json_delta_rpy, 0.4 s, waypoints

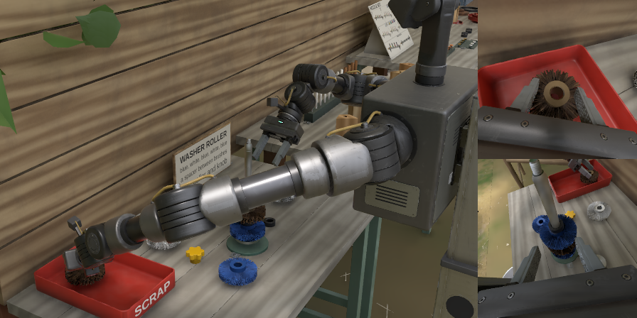R 469 -3 242, 6 76 -64, 100 -8 0, 59. L 726 454 51, 67 -38 -64, -50 -87 0, 61. Camera -326 1299 914, 51 -76 -41, -83 -56 0

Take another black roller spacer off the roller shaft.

{"right": {"position": {"x": 7.1, "y": 80.9, "z": -39.4}, "rotation": {"roll": 0.0, "pitch": -0.1, "yaw": -0.1}}, "left": {"position": {"x": 0.0, "y": 0.0, "z": -0.1}, "rotation": {"roll": 0.1, "pitch": 0.1, "yaw": -0.1}, "grip": 0.60}}
